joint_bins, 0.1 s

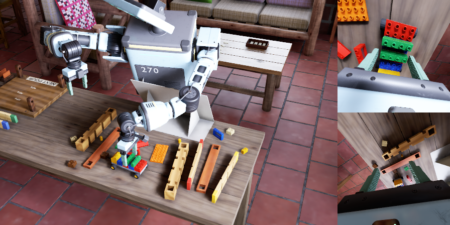R joints 148 69 -108 123 107 -97 -10, 385 -335 310, 1 -2 -100, -88 47 -2, 75. L joints 96 -3 -83 55 72 -86 133, 558 -43 69, 0 -1 -100, 97 -26 1, 75. Torso joints 442. Base. Camera 1763 432 1244, -79 -19 -58, -21 98 -2

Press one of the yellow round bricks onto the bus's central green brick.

126 128 127 129 126 130 129 80 129 128 128 128 128 127 128 173 128 128 128 128
